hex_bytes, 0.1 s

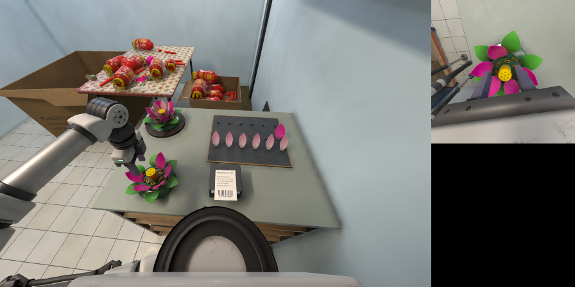R -274 445 270, -6 100 -5, -7 5 100, 52. Base. Head 0 50. Camera 569, 0 77 64, 100 0 0

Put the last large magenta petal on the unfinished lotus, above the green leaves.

6C48857E77F47F98ED874800800800800800
